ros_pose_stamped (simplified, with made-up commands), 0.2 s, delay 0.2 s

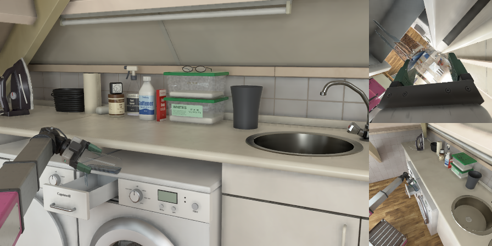R 896 -114 907, -12 -89 -44, 66 -40 63, 73. Camera -503 -307 1281, 98 -10 -17, -10 -99 0
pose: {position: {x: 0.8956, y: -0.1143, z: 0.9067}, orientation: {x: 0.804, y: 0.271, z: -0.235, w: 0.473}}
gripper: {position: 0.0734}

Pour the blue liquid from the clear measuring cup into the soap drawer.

pose: {position: {x: 0.8979, y: -0.1114, z: 0.9047}, orientation: {x: 0.774, y: 0.272, z: -0.269, w: 0.505}}
gripper: {position: 0.0674}
